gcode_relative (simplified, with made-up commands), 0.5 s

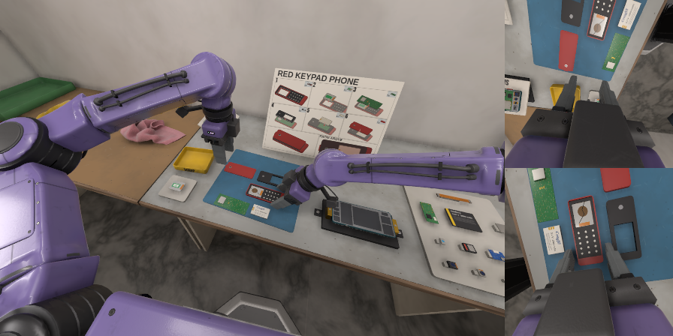R 450 -10 21, 9 49 -87, 98 -18 0, 60. L 480 164 150, 0 0 -100, -99 11 0, 45. Base. Head 11 48. Camera 128 15 504, 65 13 -75, 19 -98 0

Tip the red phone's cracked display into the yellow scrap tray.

T1 G91 G1 X0.1 Y0.0 Z5.7 A0.0 B0.0 C0.0 S37.5
